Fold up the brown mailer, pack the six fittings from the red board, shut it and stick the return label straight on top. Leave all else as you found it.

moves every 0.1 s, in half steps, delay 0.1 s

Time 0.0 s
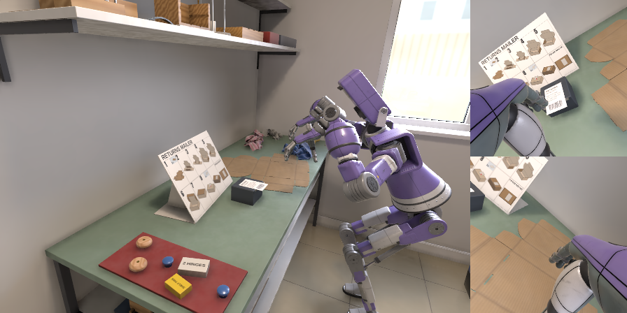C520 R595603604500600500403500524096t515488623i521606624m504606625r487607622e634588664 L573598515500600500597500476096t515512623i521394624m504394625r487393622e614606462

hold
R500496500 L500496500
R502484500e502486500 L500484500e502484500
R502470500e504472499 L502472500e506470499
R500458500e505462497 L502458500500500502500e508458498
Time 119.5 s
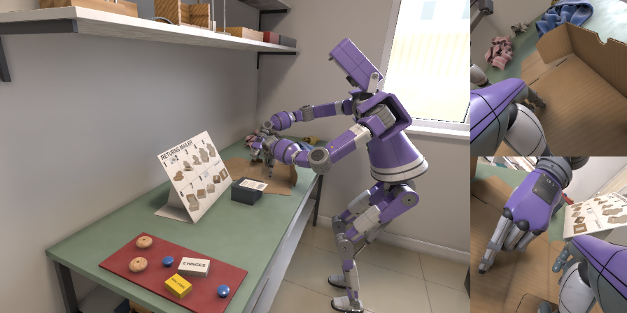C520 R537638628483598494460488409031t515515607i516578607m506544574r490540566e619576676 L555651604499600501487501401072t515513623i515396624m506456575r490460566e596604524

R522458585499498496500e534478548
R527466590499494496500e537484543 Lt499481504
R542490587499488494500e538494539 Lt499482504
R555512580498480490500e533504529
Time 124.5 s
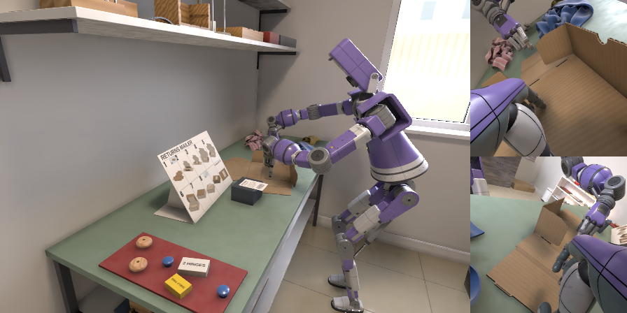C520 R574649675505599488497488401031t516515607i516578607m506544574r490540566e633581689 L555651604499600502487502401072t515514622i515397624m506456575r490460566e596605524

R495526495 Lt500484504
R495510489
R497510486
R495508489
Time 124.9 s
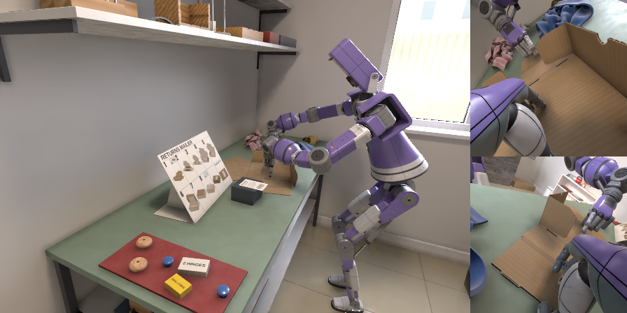C520 R573654674505599488497488401031t516515607i516578607m506544574r490540566e632584687 L555651604499600502487502401072t515514622i515397625m506456575r490460566e596605524

Rt500501500
R496510493496500499500
R498508492490500500500t499503499
R499504494484500500500
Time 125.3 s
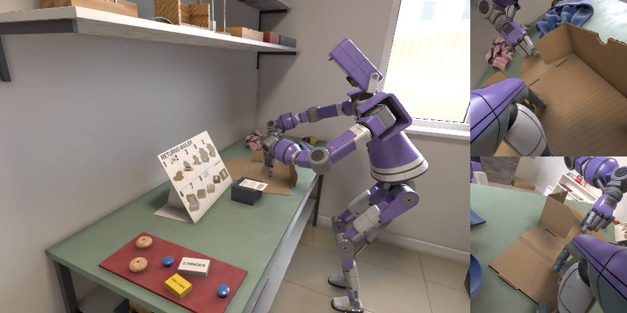C520 R573654674505599488497488401032t517514608i516578607m506544574r490540566e632584687 L555651604499600502487502401072t515514622i515398625m506456575r490460566e596605524

R498502492482498500500
R496500493482498502500t499503499
R496498491484500504500t499504499
R496496491486502503500
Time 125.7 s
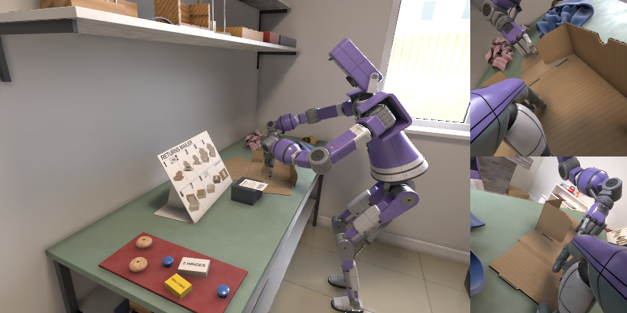C520 R573653674503597477497477403032t516514608i516578607m506544574r490540566e631586684 L555651604499600502487502401072t515514622i516398625m506456575r490460566e596605524

R496492491488502503500 L505540495
R496486491488502503500t499505498 Li501511502
R495476489488500501500 Lt499485503
R494470485487498499500t499506497e494488501
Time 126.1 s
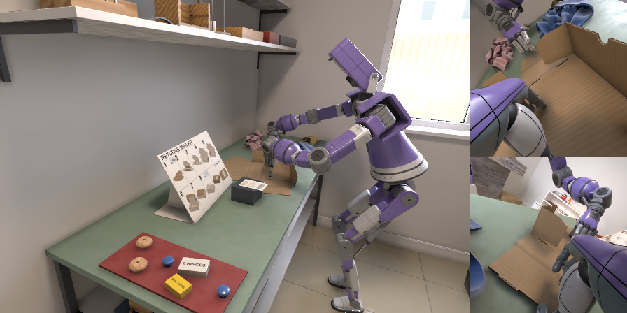C520 R573651674500595470495470405032t516514608i516578607m506544574r490540566e632586685 L555651604499600502487502401072t515514622i516398625m506456575r490460566e596605524

R494478485489496498500e491490498
hold
Lt500485504
Lt500486504
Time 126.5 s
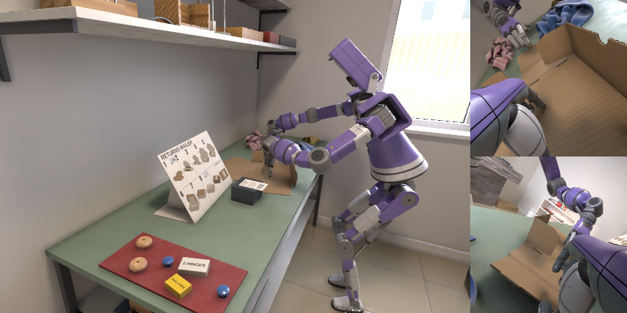C520 R573646673501594466496466406029t516517606i516578607m506544574r490540566e631585685 L555651604499600502487502401073t515514622i515397624m506456575r490460566e596605524

hold
hold
R492486481498504498500t500502499
R488468474498508498500t500501499
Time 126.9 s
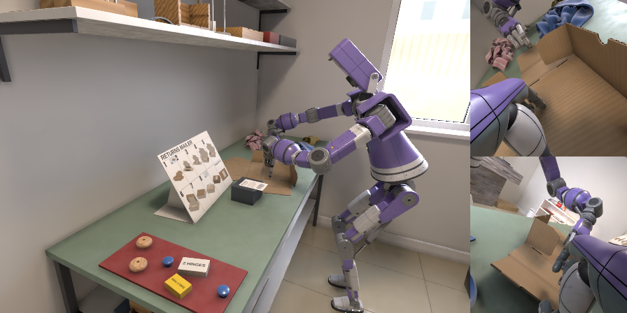C520 R573646673501594466495466406029t516517606i516578607m506544574r490540566e632584687 L555651604499600502487502401073t515515622i515398624m506456575r490460566e596605524

R486464464506512499500
R484470457516518500500
R485478452523518501500
R486486458525514500500t498500500
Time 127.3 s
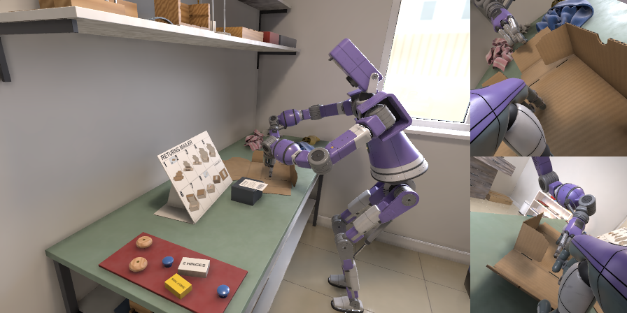C520 R571638667498597474485474405029t517517606i516578607m506544574r490540566e641578695 L555651604499600502487502401073t514515622i515398624m506456575r490460566e596605524

R496498499518508498500t497500500 Li502511503
R504512542510504498500t497499500
R507534558t498499500e500502500 Lt501486503
R505554550
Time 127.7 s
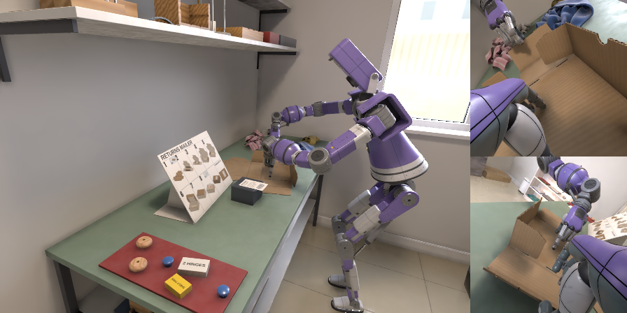C520 R571639670497599486480486403029t515517607i516578607m506544574r490540566e643576697 L555651604499600502487502401072t515514622i515397625m506456575r490460566e596605524

R501568531t501499500
R497572507
R494552483502500500500 Lt501487504
R490522465t501499500
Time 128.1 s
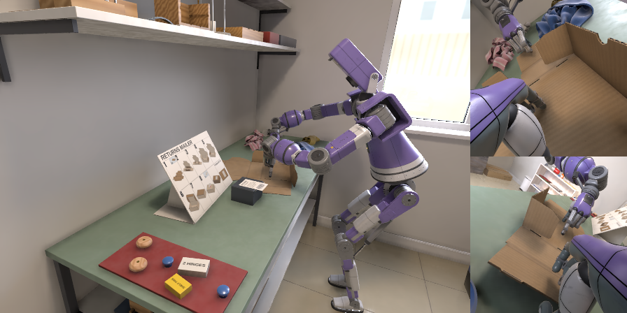C520 R572652674498599485480485403030t515516607i516578607m506544574r490540566e640583693 L555651604499600502487502401072t515514622i515397625m506456575r490460566e596605524

R490494465 Lt501487503
R492474473
R493448477
R491428471e510460518
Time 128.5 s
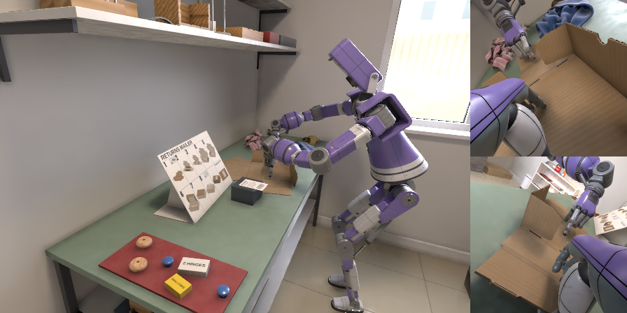C520 R571649667497599487480486403030t516515607i516578607m506544574r490540566e642580695 L555651604499600502487502401073t515514622i515398625m506456575r490460566e596605524

R491420459
R488422449
R486432440 Lt500488503
R484440432
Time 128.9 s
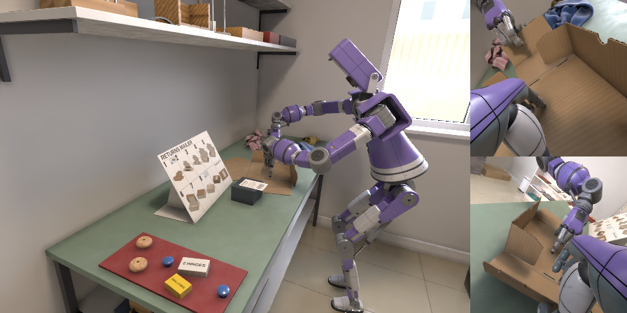C520 R569632658497599487480486403031t516515607i516578607m506544574r490540566e642573697 L555651604499600502487502401072t515514622i515398625m506456575r490460566e596605524

R482452422e477478491
R481462416e470480486
R480476414e467488481
R485484424e469494480
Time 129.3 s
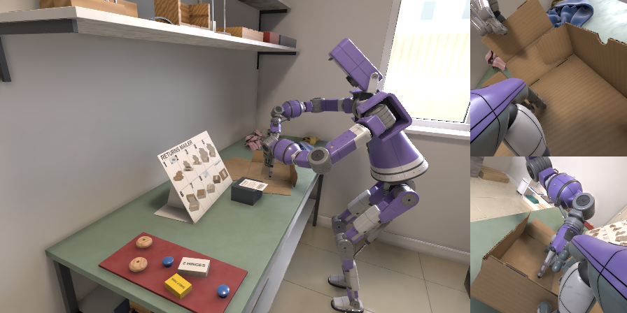C520 R566622641497599487480486403031t516515607i516578607m506544574r490540566e636569694 L555651604499600502487502401073t515515622i515398625m506456575r490460566e596605524

R489464461e486484493 Lt501489503
R497442505e504474507
R504442544
R508462564
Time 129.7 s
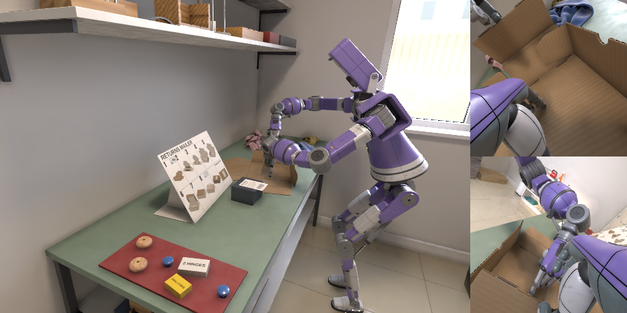C520 R565613635497599487480486403030t516515607i516578607m506544574r490540566e636565695 L555651604499600502487502401073t515515622i515398625m506456575r490460566e596605524

R505482548
R498496519
Lt500489503
hold
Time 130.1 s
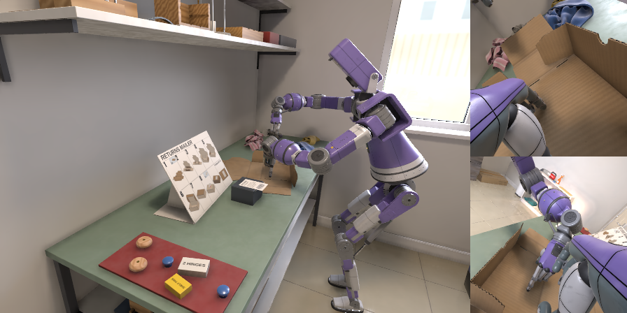C520 R567609643497599486480486403030t516515607i516578607m506544574r490540566e639564696 L555651604499600502487502401073t515515622i515398625m506456575r490460566e596605524

hold
Lt500490502
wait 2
Lt500491502
hold
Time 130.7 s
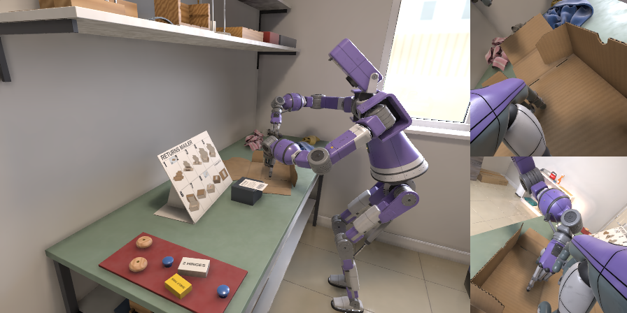C520 R567609643497599486480486403030t516515607i516578607m506544574r490540566e638564696 L555651604499600502487502401073t515515622i515398625m506456575r490460566e596605524

Lt500492502
hold
Lt500493502
hold
hold
hold
Lt500492501
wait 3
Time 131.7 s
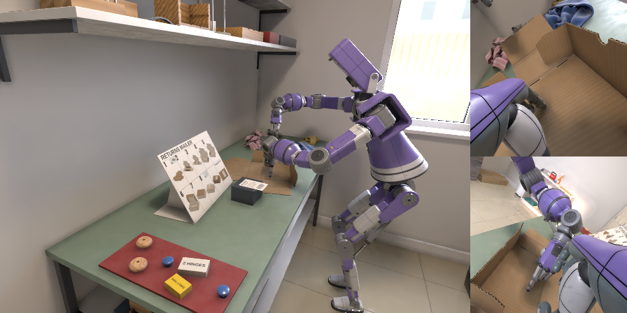C520 R567609643497599486480486403030t516515607i516578607m506544574r490540566e638564696 L555651604499600502487502401073t515515621i515398625m506456575r490460566e596605524

Lt500492502
hold
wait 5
L505498495
L506458490496498499500
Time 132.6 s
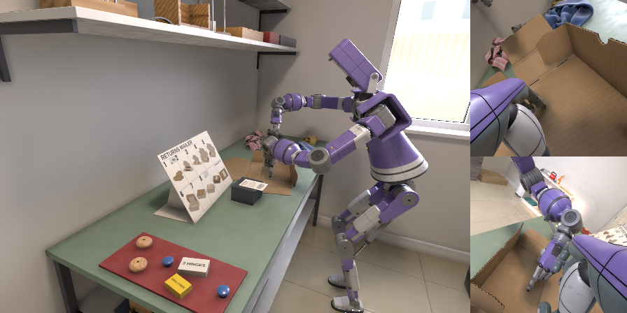C520 R567609643497599486480486403030t516515607i516578607m506544574r490540566e639564696 L555651604500600501487501401072t514514622i515397625m506456575r490460566e596605524

L513428475498488500500t501497501i501509502
R501502494t499497503i499503504 L523424456500478500500t500503500i499493498
R499524459506500499500t499492511i499509513 L534442441500472498500t500504500i498488497
R497548423512500497500t499489515i499513517 L535458437500468498500t500503500i499488497
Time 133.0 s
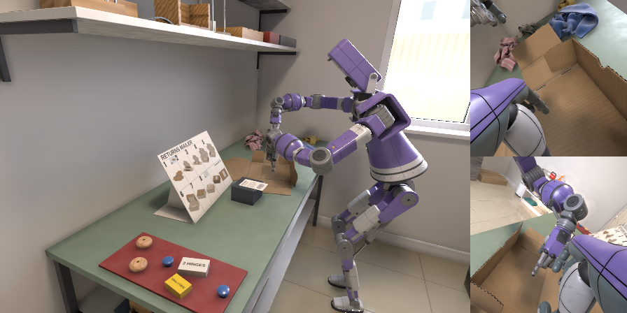C520 R566610642497599487479486403033t516514609i515580610m506544574r490540566e637564695 L559637597499600500498500400065t515510623i516404626m506456575r490460566e597602511

R495558405514500497500t501485513i500512512e451502466 L534464433500466498500
R495558405514500499500t501484507i501515504 L536464432500466500500e537480418
R496568421512500499500t501486502i501513500 L541470429500468500500i500499500e542474414
R497582443508500498500t500492499 L547478426502472498500
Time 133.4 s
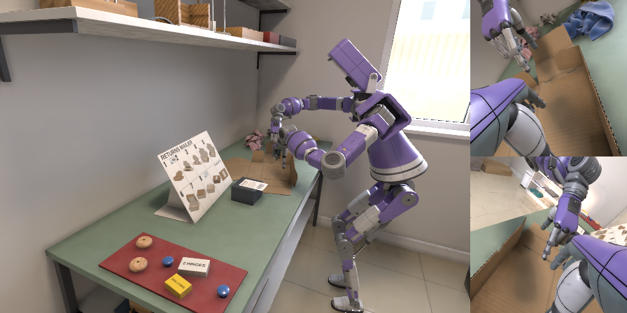C520 R565622622500600497480497402062t516495625i515600625m506544574r490540566e627566687 L567629582499600500523500403071t515512623i515395624m506456575r490460566e606598493

R499598469504500499500t499495498 L554492422502478498500
R500604490t499497499 L559504419500482500500
R502602500 L563512418500484500500
R500588500 L564512420502486498500
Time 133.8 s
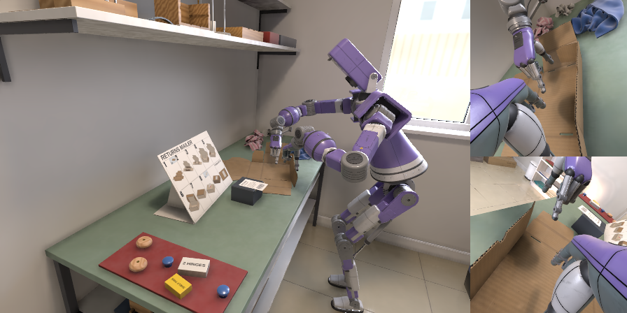C520 R565643617501600500480500402071t515488623i516604624m506544574r490540566e624577682 L579628565499600501539501408071t515512623i515396624m506456575r490460566e621589474

R500566500e496530484 L560512421505490493500
R500548500 L556512423506494488500
R503538503 L532508454504498491500
Rt499503501i499503499 L509504484
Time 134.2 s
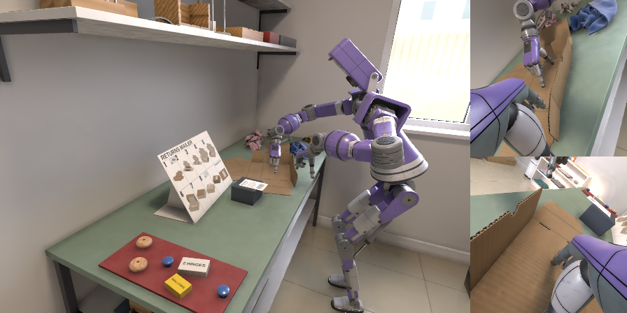C520 R565651616499600499479498402073t515485622i516603625m506544574r490540566e624580680 L592630549503600504545502411071t515512623i515396624m506456575r490460566e633565461

R503538505t500504501i500504498
Ri499505498 L494502499
Rt499505502
Rt499506502i499506498
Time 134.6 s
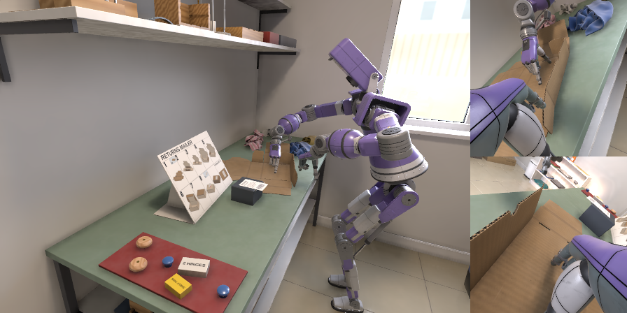C520 R565651616499600499480499402074t516485622i516603625m506544574r490540566e624580680 L592630549504600504545502411071t515512623i515396624m506456575r490460566e633564461

Rt499507502i499506498
Rt499507502
Rt499507502i499505498
Rt499508502i499504498 L496514501500498500500
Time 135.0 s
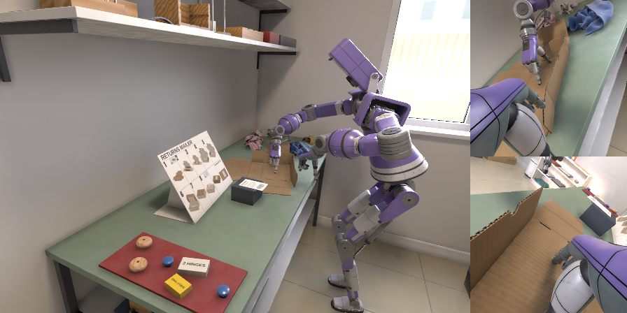C520 R565651616499600500480500402075t516485622i515606624m506544574r490540566e623580680 L592630549504600504545502411071t515512623i515396624m506456575r490460566e633564461

L497550503498496502500
Rt498509502 L497584503497496505500
L497598505495496507500
Rt498510503 L489586505495494507500
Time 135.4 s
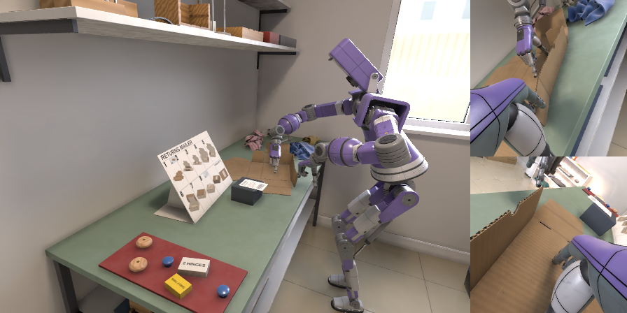C520 R565651617499600500480500402074t516485622i515606623m506544574r490540566e623580680 L592645549501600502547502412071t515512623i515396624m506456575r490460566e634575463

Rt498509502 L465544500
Rt498508502i500503499 L440506499
Rt498507501 L424490509500504500500
L423488524500512500500
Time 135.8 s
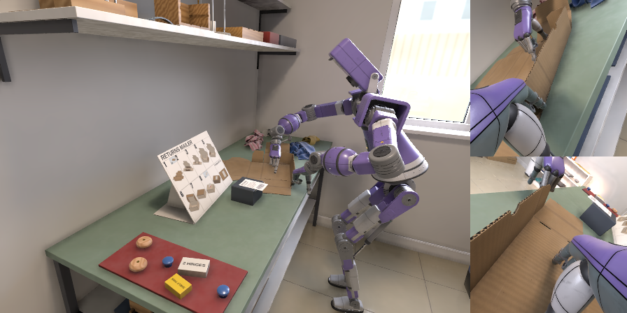C520 R565651617499600500479500402075t516486622i515607623m506544574r490540566e623580680 L582649550499600501548502412071t515512623i516396624m506456575r490460566e631584467

L426488537500522500500
Rt497506501i499501500 L434490552500530500500i499497499
L451494563500534500500i499496499
Ri499500500 L467496569500534500500i499495498
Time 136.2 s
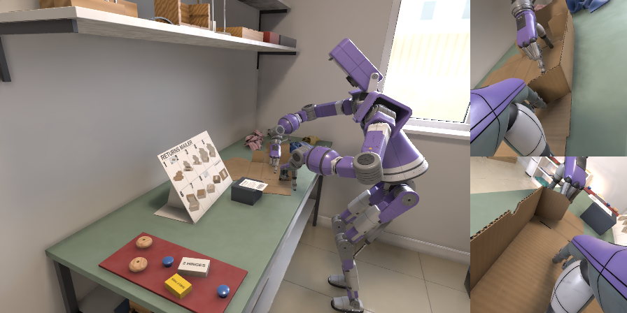C520 R565651617499600501479500402075t516486622i515608623m506544574r490540566e623579680 L569647560500600502529501404070t515512623i515396624m506456575r490460566e620595478

Ri500499500 L486500573500534500500
L504504569500534500500
Rt496507501i499498500 L523508563500534500500
Ri499498501 L532510548500530500500i500496499
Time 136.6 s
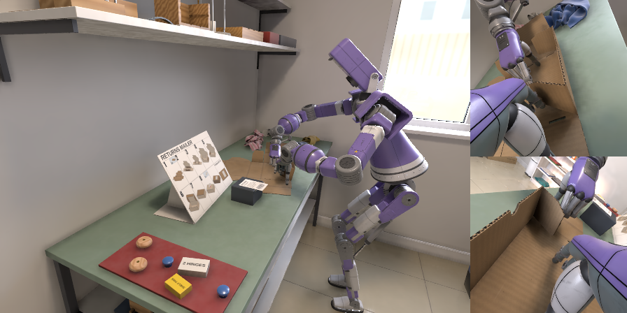C520 R564651617500600500479500402075t516486622i515608622m506544574r490540566e623579680 L570647574500600501504501400071t515512623i514395624m506456575r490460566e611601490

Ri499497501 L534508533500526500500
L529508520500518500500i501497499
Ri500496501 L519508510
Ri500496502 L502504498502498500500i501500500
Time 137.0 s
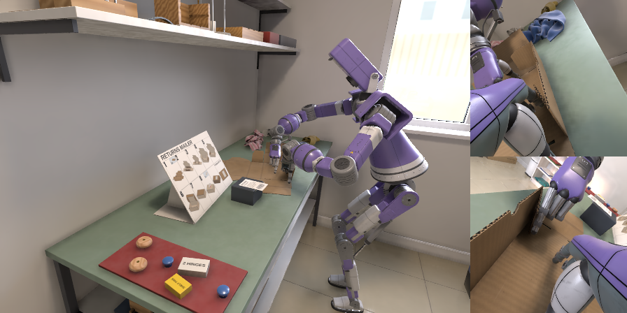C520 R565651617500600500479500402075t515485622i515608622m506544574r490540566e623579680 L577649579500600501490501400073t515512623i515391622m506456575r490460566e610603493

Ri500495502 L467496481502486498500
L445492465500474498500i501502501
Rt496508502i500495502 L445492449500466500500e511476467
Ri500494502 L467492436500466500500t500497501i500512503e523470450
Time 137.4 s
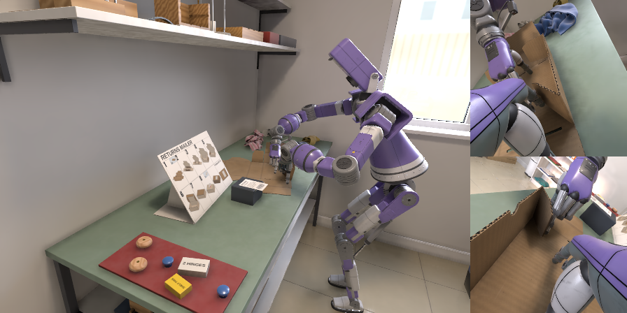C520 R564651617500600500479500402075t516485621i515607623m506544574r490540566e623579680 L569647572500600502507502400072t515512623i516393623m506456575r490460566e612600489

Rt495508502 L487480427500466500500t500491501i499513502e537460436
L491476434500470502500t500489501i499511501
Ri500494501 L457490467501488506500t500488500i500510496
L422508499502506508500t500491496i500512488
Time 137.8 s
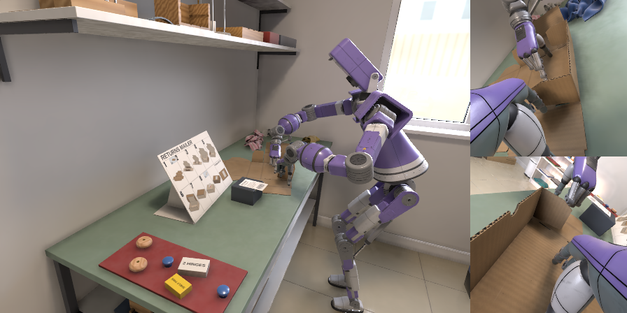C520 R565651616499600499479499402076t515484621i514606623m506544574r490540566e624580680 L564643560497600502526503403053t515500624i515408625m506456575r490460566e617594479

Rt496509501i501493502 L403518522502516510500t500490491i501513483
Ri501491503 L402522529500518510500t501488483i500504491
Ri500489503 L404524530500518510500i501503493
Rt494508501i500486504 L404524530501520512500t500495500i501506497m500500499
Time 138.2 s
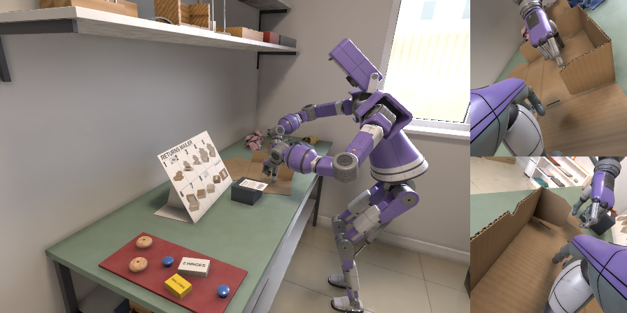C520 R565651616499600500479500402075t515485621i515607623m506544574r490540566e623580680 L547646564492600504515505401034t516487612i515420611m506456575r490460566e609598489

Ri501484504 L402524531501520512500t499504504i500501499
Rt493508501 L412520526500518510500t499499499i499500500
L448512516499510506500t500499494i500498500
Rt494509501 L481506506m500500501
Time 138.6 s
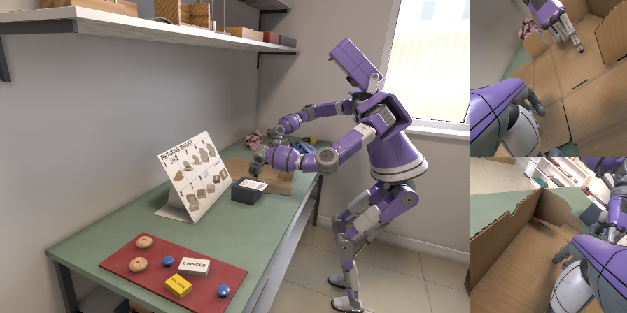C520 R564651616500600499479499402076t515484621i515607623m506544574r490540566e624580680 L528650570485599507500507400031t516485610i516422608m506456574r490460566e596599510

hold
Lt500500499
Rt494510502
hold
Rt495510502 L494506501
